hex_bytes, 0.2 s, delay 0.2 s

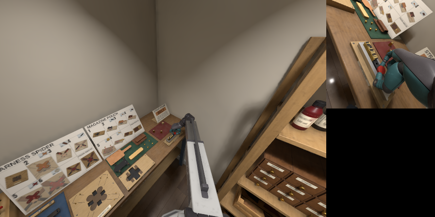R 114 795 727, 0 100 0, -98 0 18, 2, tips 19 32 104, 21 65 105, 7 33 78, -8 29 71, -16 30 61. Base. Camera 1628, 0 56 83, 100 0 0

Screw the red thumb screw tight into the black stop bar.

8078007FB80180287CFFF8008008008008008008007FB7EF8007FC7F1800800800800800800
